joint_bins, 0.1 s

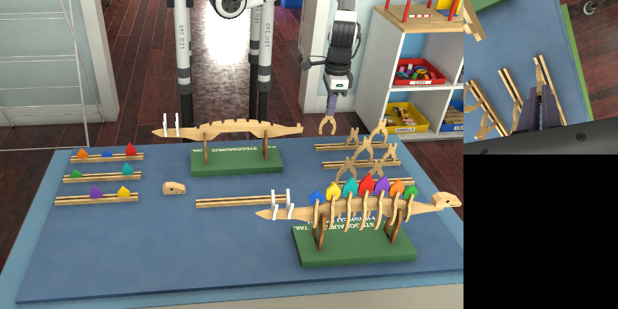R joints -98 102 98 119 83 77 77, 568 273 150, 0 0 -100, -99 11 0, 5. Torso joints 659. Base. Camera 1569 -99 739, -81 7 -59, 8 100 1

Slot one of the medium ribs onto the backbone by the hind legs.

130 132 120 131 122 132 137 0 128 128 128 128
